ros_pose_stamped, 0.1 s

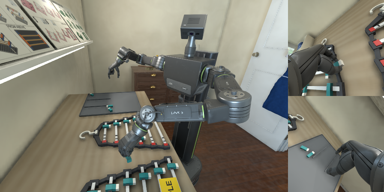R 379 -412 223, 0 0 -100, 96 -26 0, 36, tips 13 6 105, 12 72 106, 5 36 62, -8 34 56, -18 33 50. L 615 136 67, -1 0 -100, -99 16 1, 6, tips 13 -26 104, 13 -51 105, 6 -38 53, -9 -35 47, -18 -35 43. Base. Camera 823 479 523, -59 -69 -42, -77 63 4
right_pose: {position: {x: 0.3786, y: -0.4121, z: 0.2234}, orientation: {x: 0.795, y: 0.607, z: -0.001, w: 0.002}}
right_gripper: {position: 0.0356}
right_thumb: {thumb_x: 0.0127, thumb_y: 0.0060, thumb_z: 0.1046}
right_index: {index_x: 0.0125, index_y: 0.0722, index_z: 0.1056}
right_middle: {middle_x: 0.0052, middle_y: 0.0362, middle_z: 0.0620}
right_ring: {ring_x: -0.0081, ring_y: 0.0337, ring_z: 0.0555}
right_little: {little_x: -0.0177, little_y: 0.0332, little_z: 0.0498}
left_pose: {position: {x: 0.6147, y: 0.1364, z: 0.0666}, orientation: {x: 0.650, y: -0.760, z: -0.004, w: 0.002}}
left_gripper: {position: 0.0063}
left_thumb: {thumb_x: 0.0127, thumb_y: -0.0255, thumb_z: 0.1043}
left_index: {index_x: 0.0130, index_y: -0.0512, index_z: 0.1053}
left_middle: {middle_x: 0.0055, middle_y: -0.0377, middle_z: 0.0530}
left_ring: {ring_x: -0.0087, ring_y: -0.0350, ring_z: 0.0473}
left_little: {little_x: -0.0181, little_y: -0.0347, little_z: 0.0430}
base: {forward: 0.0000, left: 0.0000, turn_left: 0.000}

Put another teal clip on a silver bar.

right_pose: {position: {x: 0.3786, y: -0.4121, z: 0.2234}, orientation: {x: 0.795, y: 0.607, z: -0.001, w: 0.003}}
right_gripper: {position: 0.0360}
right_thumb: {thumb_x: 0.0128, thumb_y: 0.0059, thumb_z: 0.1049}
right_index: {index_x: 0.0125, index_y: 0.0724, index_z: 0.1056}
right_middle: {middle_x: 0.0052, middle_y: 0.0362, middle_z: 0.0621}
right_ring: {ring_x: -0.0081, ring_y: 0.0338, ring_z: 0.0556}
right_little: {little_x: -0.0183, little_y: 0.0331, little_z: 0.0490}
left_pose: {position: {x: 0.5751, y: 0.1302, z: 0.0661}, orientation: {x: 0.508, y: -0.861, z: -0.002, w: 0.005}}
left_gripper: {position: 0.0000}
left_thumb: {thumb_x: 0.0137, thumb_y: -0.0373, thumb_z: 0.1011}
left_index: {index_x: 0.0148, index_y: -0.0399, index_z: 0.1016}
left_middle: {middle_x: 0.0055, middle_y: -0.0377, middle_z: 0.0529}
left_ring: {ring_x: -0.0088, ring_y: -0.0351, ring_z: 0.0472}
left_little: {little_x: -0.0177, little_y: -0.0347, little_z: 0.0429}
base: {forward: -0.0001, left: 0.0001, turn_left: 0.000}
